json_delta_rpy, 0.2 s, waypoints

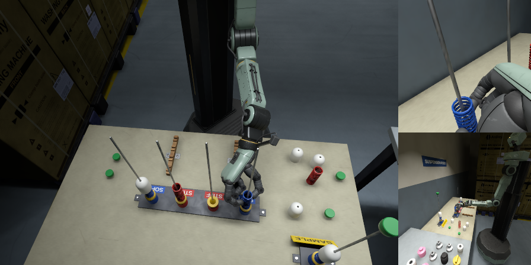R 563 -404 111, 71 -16 -68, -22 -97 0, 14, tips 23 33 129, 23 79 131, 8 54 75, -13 51 67. Base. Camera 712 -630 888, -48 28 -83, 60 79 -8

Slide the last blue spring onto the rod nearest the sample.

{"arm": {"position": {"x": -35.8, "y": 23.0, "z": -0.3}, "grip": 0.19, "thumb": {"thumb_x": -1.0, "thumb_y": -5.5, "thumb_z": -0.4}, "index": {"index_x": -1.0, "index_y": 6.1, "index_z": -0.4}, "middle": {"middle_x": 0.0, "middle_y": -1.0, "middle_z": 6.0}, "ring": {"ring_x": 0.0, "ring_y": -2.0, "ring_z": 5.0}}, "base": {"forward": 1.1, "left": 0.0, "turn_left": 0.0}}
